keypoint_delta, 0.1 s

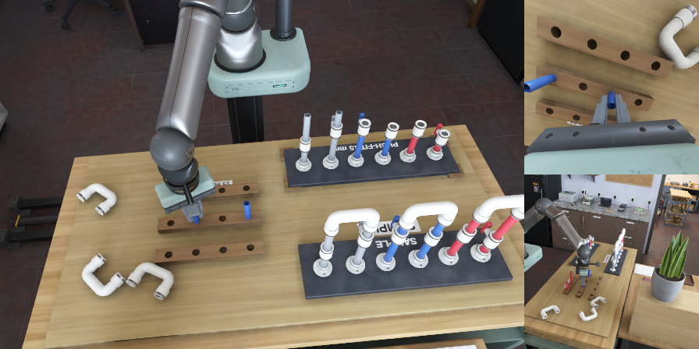R -179 739 451, 0 100 0, -89 0 -46, 13. Base. Camera 803, -3 80 60, 100 4 0

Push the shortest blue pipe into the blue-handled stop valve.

R504471501488501493511501505 B500500500
